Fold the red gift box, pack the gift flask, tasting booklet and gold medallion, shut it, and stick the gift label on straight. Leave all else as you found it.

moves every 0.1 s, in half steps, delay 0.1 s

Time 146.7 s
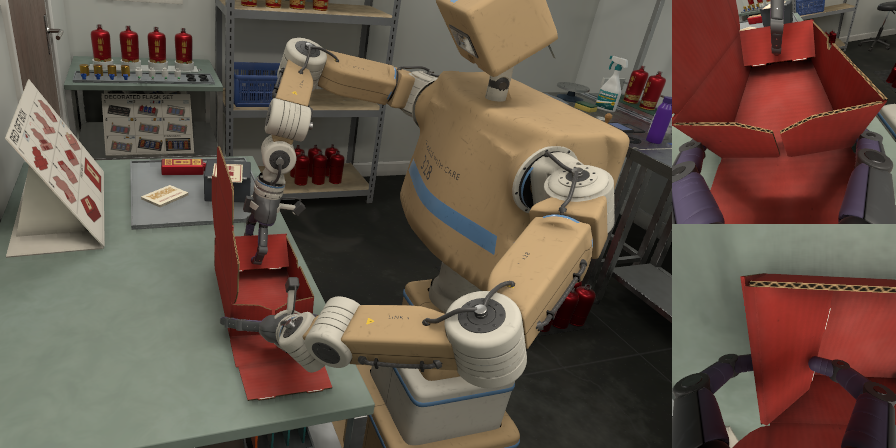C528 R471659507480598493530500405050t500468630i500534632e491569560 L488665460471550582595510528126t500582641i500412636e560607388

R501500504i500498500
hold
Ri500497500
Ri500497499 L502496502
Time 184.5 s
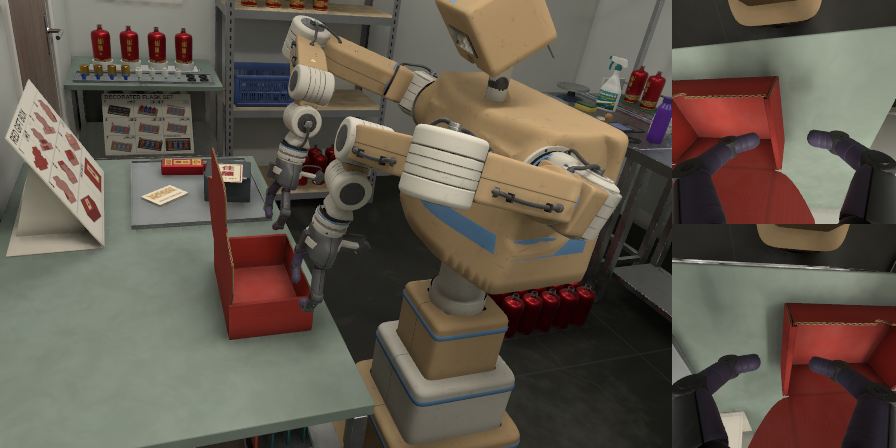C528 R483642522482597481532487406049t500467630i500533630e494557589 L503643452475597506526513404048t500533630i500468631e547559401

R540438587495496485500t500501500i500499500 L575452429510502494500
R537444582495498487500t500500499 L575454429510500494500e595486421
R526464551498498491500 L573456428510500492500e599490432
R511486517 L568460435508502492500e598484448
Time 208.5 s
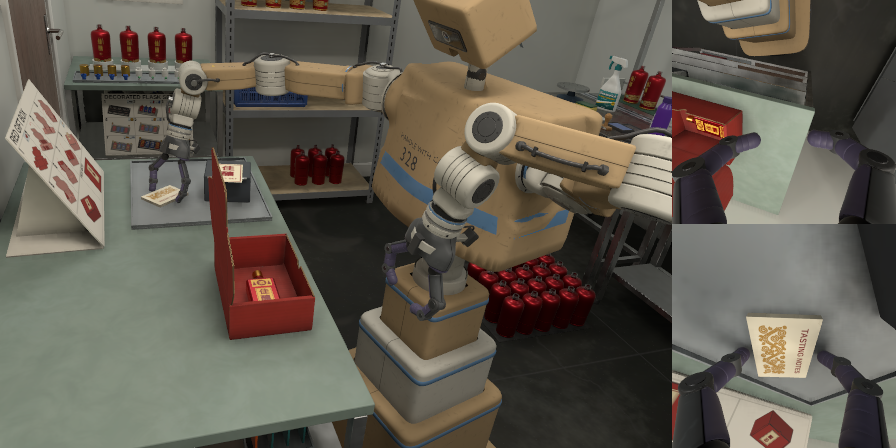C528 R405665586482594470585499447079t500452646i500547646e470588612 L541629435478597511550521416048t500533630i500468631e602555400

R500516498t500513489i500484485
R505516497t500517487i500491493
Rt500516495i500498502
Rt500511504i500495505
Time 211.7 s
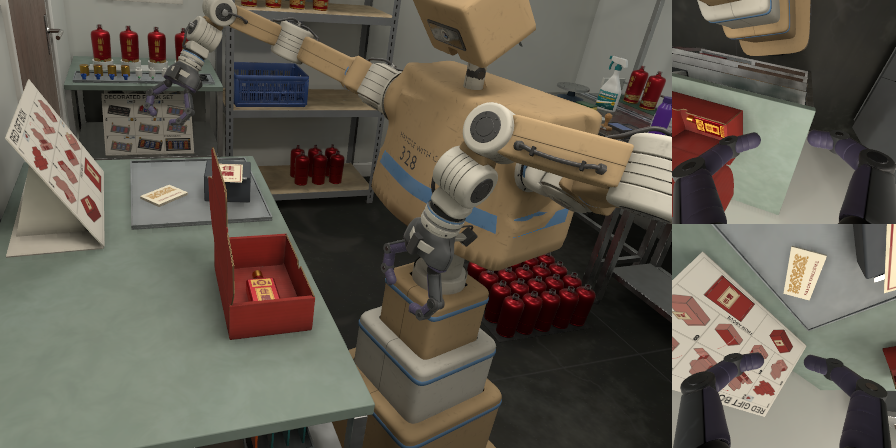C528 R405616586462583458589519458060t500461641i500538641e481570629 L540629435478597510550521416048t500533630i500468631e602555400

Rt500469506i500535506
Rt500481500
Rt500488498i500508499
Rt500494499
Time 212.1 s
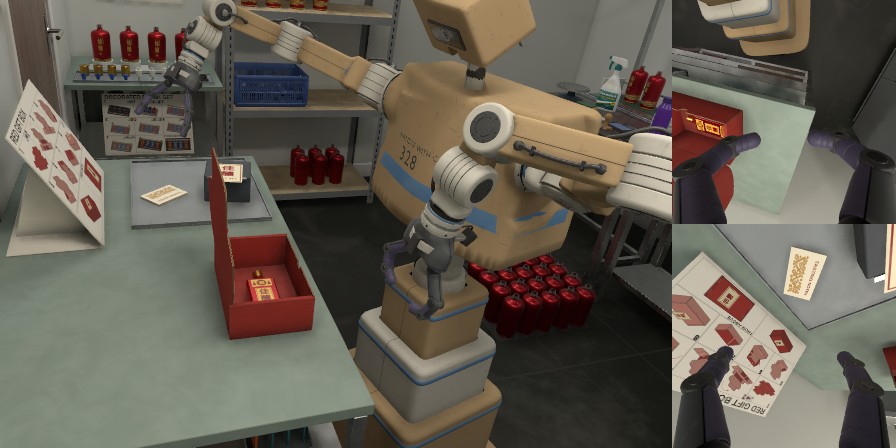C528 R405616586462583458589519458126t500429647i500573647e481570629 L540629435478597510550521416048t500533630i500468631e602555400

Ri500501500
R504504501500500498500t500508501i500491500
R504524501506504493500t500513500i500488500
R505542503509508488500i500489500e488494481
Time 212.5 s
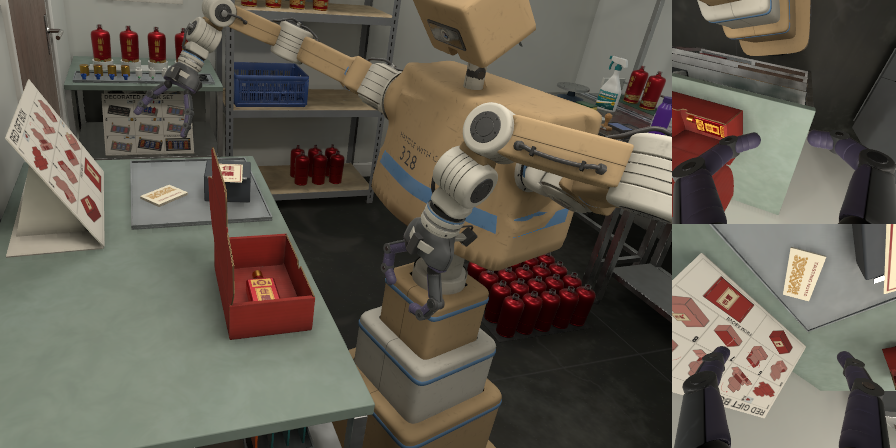C528 R405619586464584460589517457115t500434647i500565647e480570628 L541629435478597510550521416048t500533630i500468631e602555400

R505550503510508484500t500508499i500489500e482492471
R505552503510508482500t500506500i500489500e481492467
R505552503510508484500t500505500i500496500
R505552503510508484500t500506500i500496500
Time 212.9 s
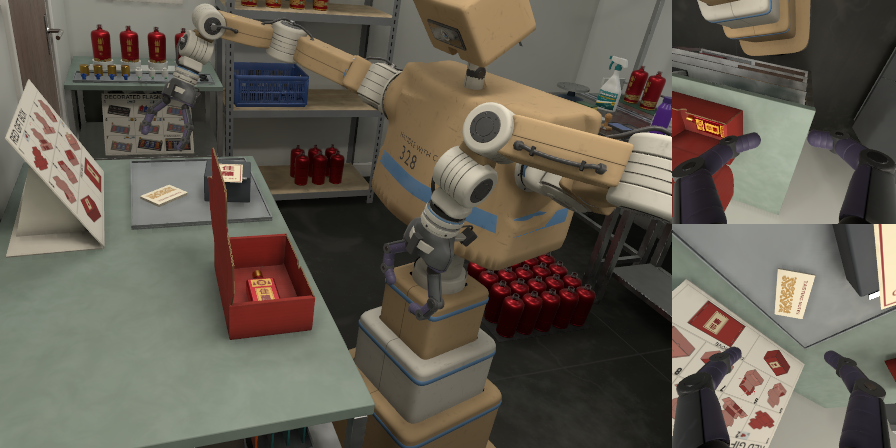C528 R406630587473591468588509453094t500443647i500554647e477569622 L540629435478597510550520416048t500533630i500468631e602555400

R505554503510508484500t500498500i500497500
R505552503510508484500t500504501i500483500
R505552505512508484500t500502500i500498500
R505544503509506488500i500501500
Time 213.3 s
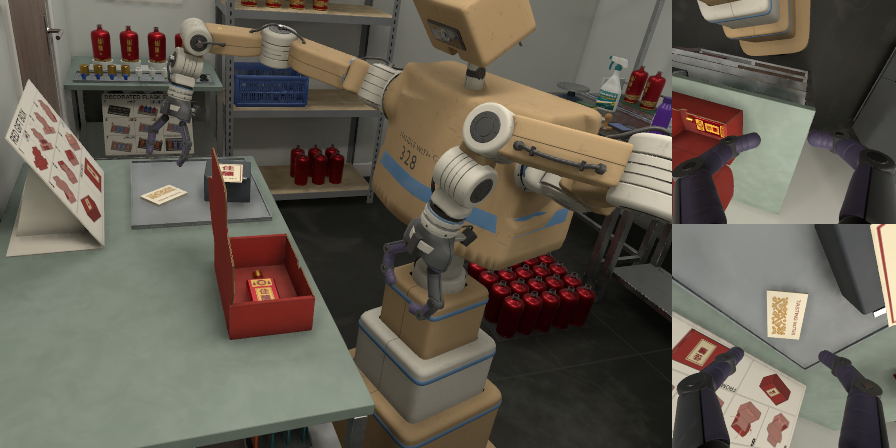C528 R406643588483595476585502448081t500447647i500544647e471571613 L540629435478597510550520416048t500533630i500468631e602555400

R504524501506504493500t500502499i500507499
Rt500501499
Ri500502500
hold
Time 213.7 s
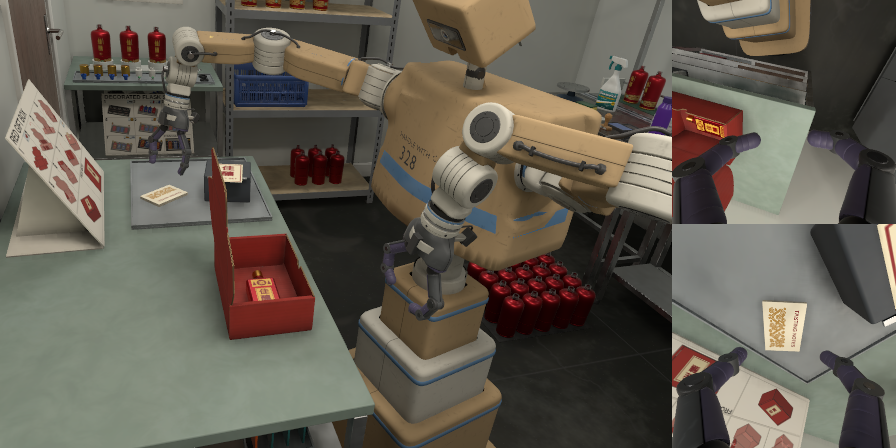C528 R406646589486597478585500447086t500449646i500551646e470573609 L540629435478597510550520416048t500533630i500468631e602555400

hold
hold
R506496499 L504498499
L507498497
hold
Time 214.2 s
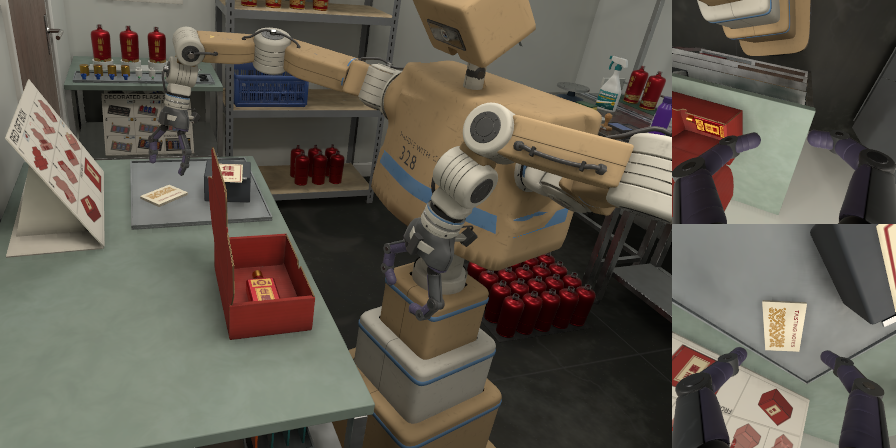C528 R406646589486597478585500447086t500448646i500551647e470573609 L541629435478597510550520416048t500533630i500468631e602555400

hold
hold
R501530496500502500500 L502498500
R497562493
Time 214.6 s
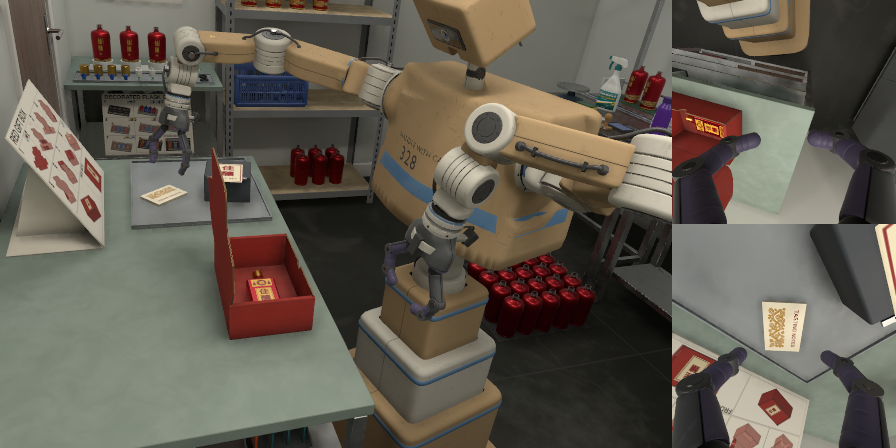C528 R406649588486597478584500446086t500448646i500551647e470574609 L541629435478597510550521416048t500533630i500468631e603555400

R494574490500502500500
R496568491
R499554496
R502538498
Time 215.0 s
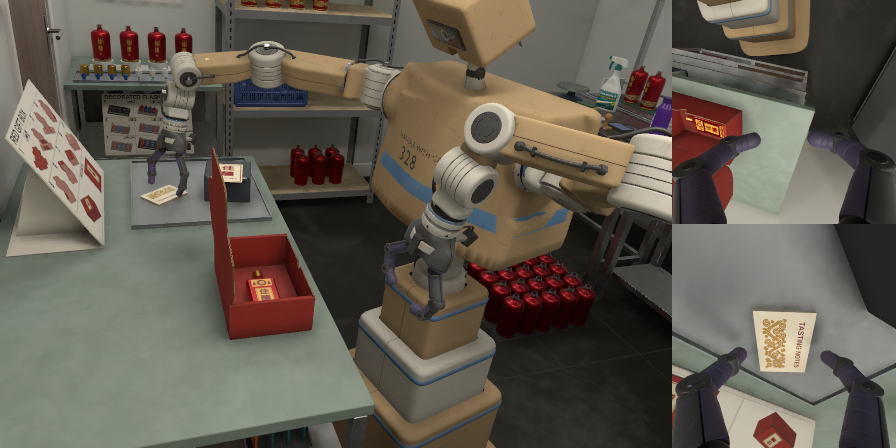C528 R405664587486597479584500445086t500448646i500551647e468582605 L541629435478597510550520416048t500533630i500468631e602555400

R504518501
R504506501
hold
hold
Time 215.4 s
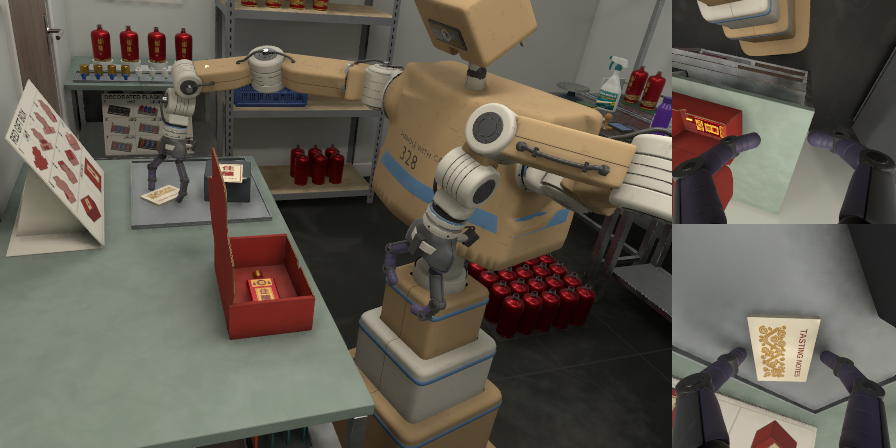C528 R405665587486597478584499445086t500448646i500551646e468583605 L541629435478597511550521416048t500533630i500468631e602555400

hold
hold
Rt500500501 L502496502
Ri500501501
Rt500501501
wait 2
Rt500512500i500488501
Ri500488500
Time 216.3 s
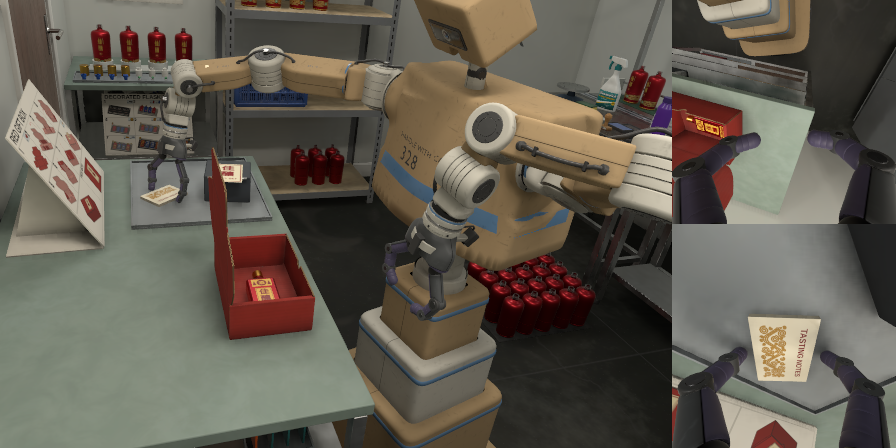C528 R405665587486597478584500445085t500449647i500551646e468583605 L541629435478597511550521416048t500533630i500468631e602555400

hold
Rt500510499i500488500
Ri500487501
Rt500496500
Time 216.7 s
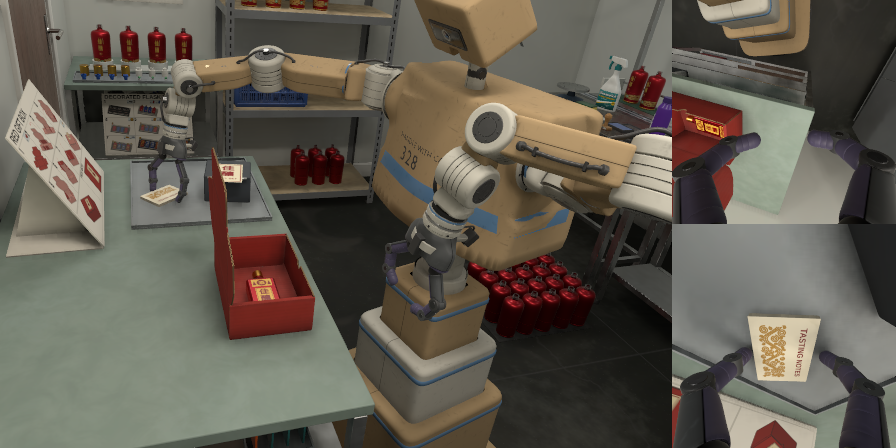C528 R405665587486597478584500446075t500457646i500549646e468583605 L541629435478597511550521416048t500533630i500468631e602555400

hold
Ri500487500
Rt500504500i500495500 L500498502
Rt500510500i500488500
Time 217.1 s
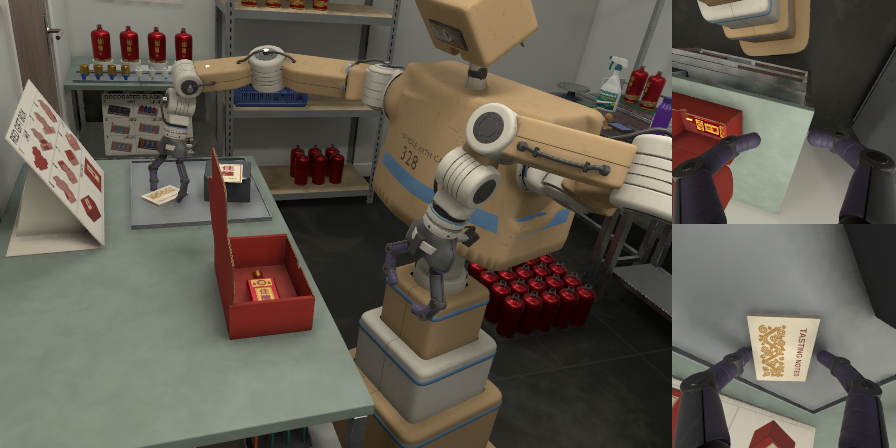C528 R405665586486597478584499446075t500455646i500547646e468583605 L541629435478597511550521416048t500533630i500468631e602555400

Rt500514499i500481499
Rt500514499i500478499
Rt500513498i500478498
Rt500513498i500478498
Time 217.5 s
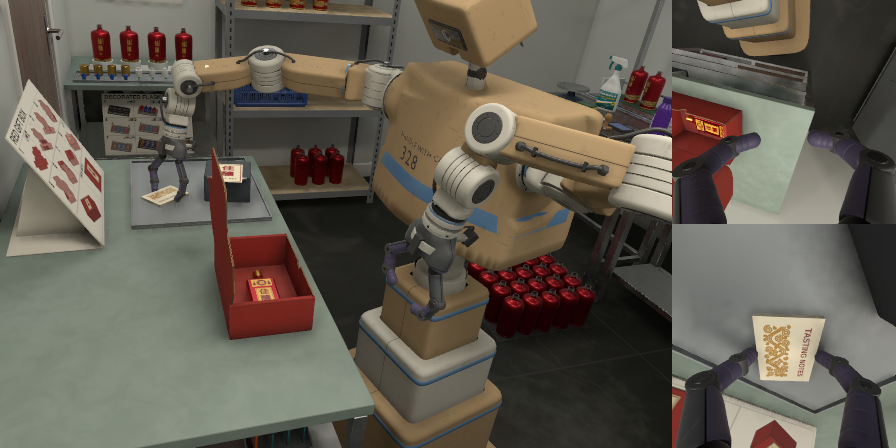C528 R405665587486597478584500446065t500462646i500544646e468583605 L541629435478597511550521416048t500533630i500468631e602555400

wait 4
R501502504
R501498504
R502494502
R502488502
R503480503
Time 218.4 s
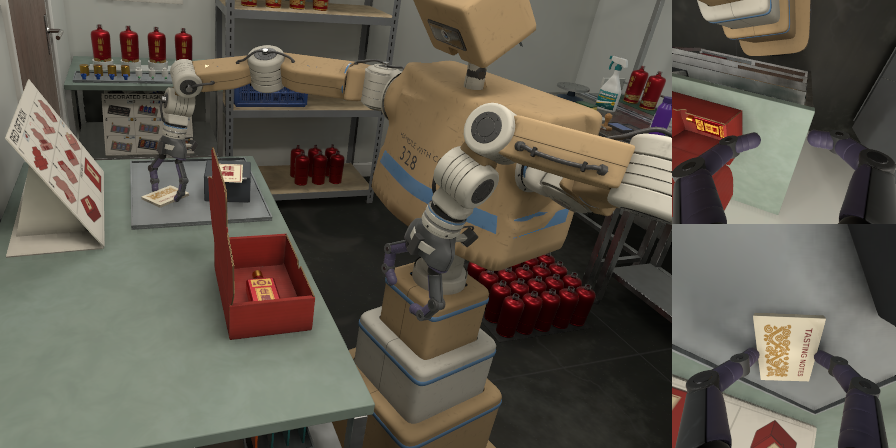C528 R405665587486597478584500445062t500463646i500542646e468582605 L541629435478597510550521416048t500533630i500468631e602555400

R505478503t500507499i500486498
R504480501t500507499i500490498
R504488499t500505500i500493499
Rt500503500i500496500
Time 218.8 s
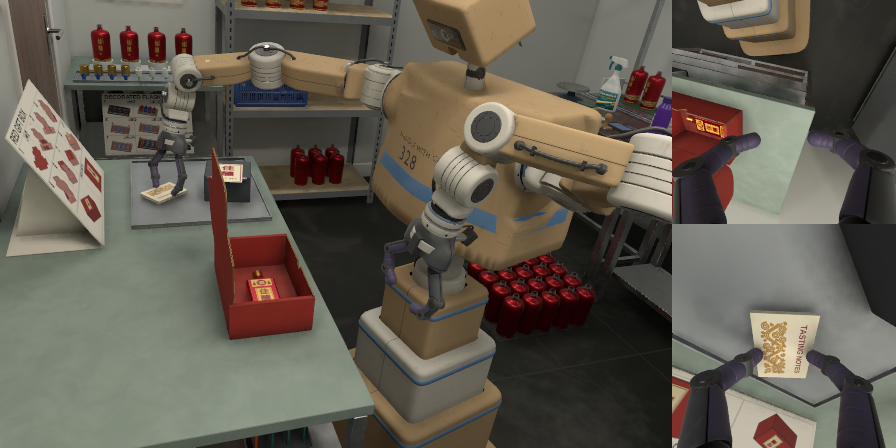C528 R405661587486597478584500445050t500468645i500534646e468581606 L541629435478597510550520416048t500533630i500468631e602555400

Rt500501500i500498500
Ri500499500
Rt500499500i500501500
hold
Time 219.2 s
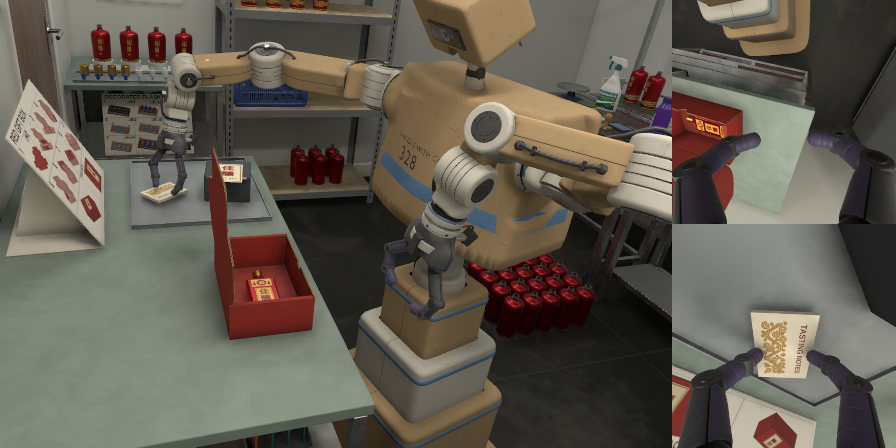C528 R405661587486597478584500445050t500468646i500534646e468581606 L541629435478597510550521416048t500533630i500468631e602555400

Ri500502500 L504498499
Rt500497500i500501500
hold
hold
hold
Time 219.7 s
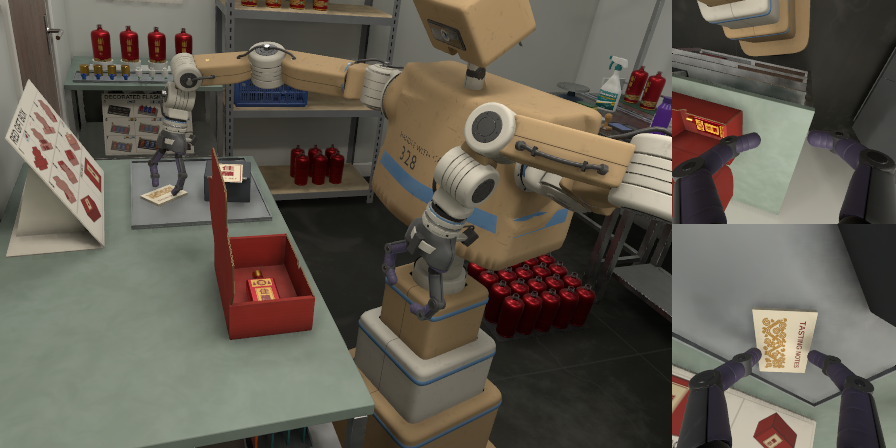C528 R405661587486597478584500445054t500465646i500535646e468581606 L541629435478597510550521416048t500533630i500468631e603555400

R504472499502496500500t500488500i500512500
R504448499504490501500t500477500i500524500
R504448499508476502500t500472500i500528500
R505466497512460503500
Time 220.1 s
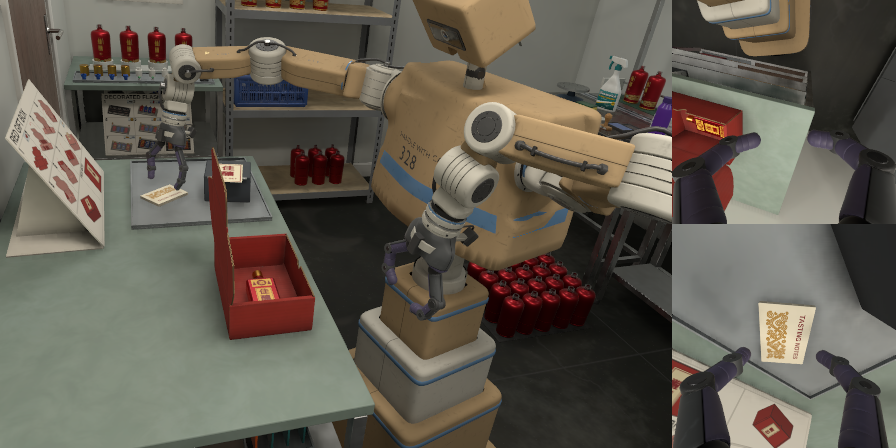C528 R405654587487597480588502453096t500443646i500556647e468577604 L541629435478597510550520416048t500533630i500468631e603555400

R505478497516448503500
R505480497518442504500t500497500
R507482497520442504500
R507484497520440504500i500501500
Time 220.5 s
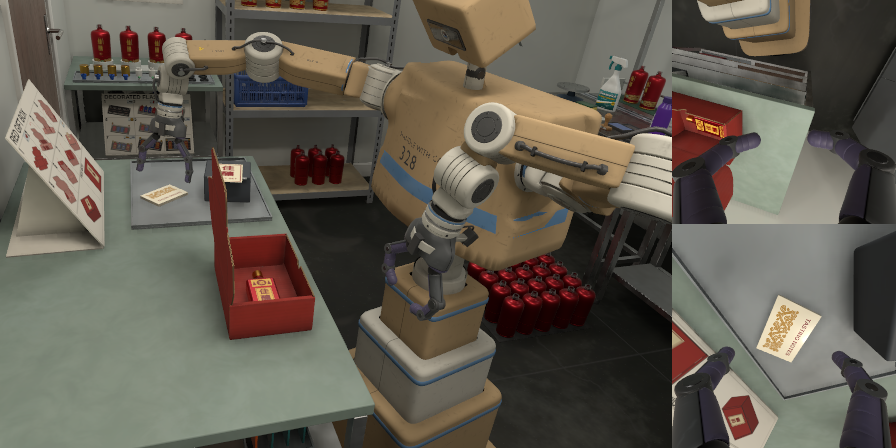C528 R405651587491599488599508493115t500433646i500565647e466573595 L541629435478597510550520416048t500533630i500468631e602555400

R507488497520440504500
R507488495520440504500
R509488498520440504500e500492482
R507488497518442504500e500494484
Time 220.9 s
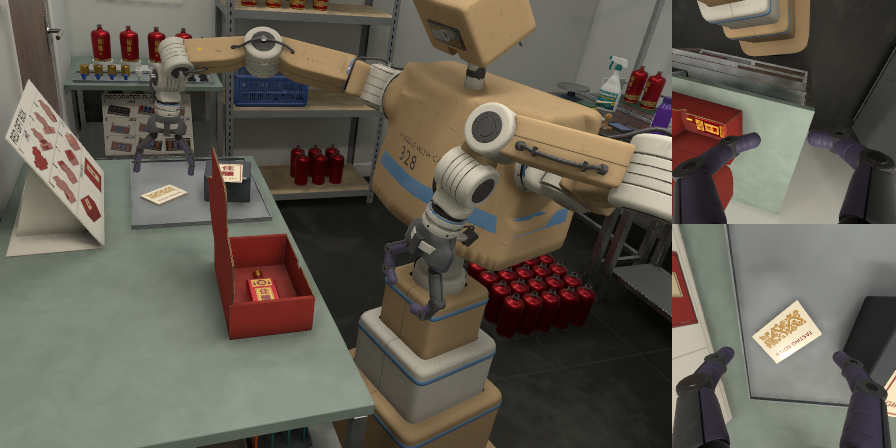C528 R405649586491600498592509538116t500433646i500566647e467570592 L541629435478597510550521416048t500533630i500468631e603555400

R507490497518442504500e500494490
R507490497520440504500e502488500
R508488500520440504500e503488505
R508488500518446504500e502492502
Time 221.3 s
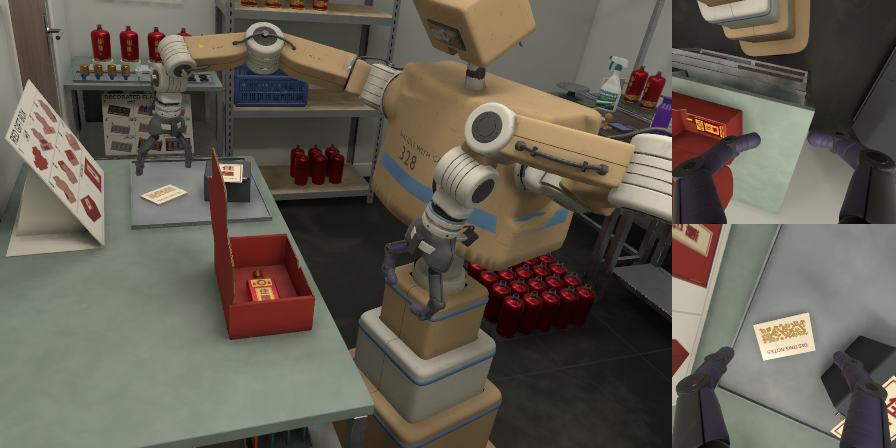C528 R406647586487599508563502578116t500433646i500566647e467567593 L541629435478597510550521416048t500533630i500468631e603555400

R506492499510466502500
hold
hold
hold
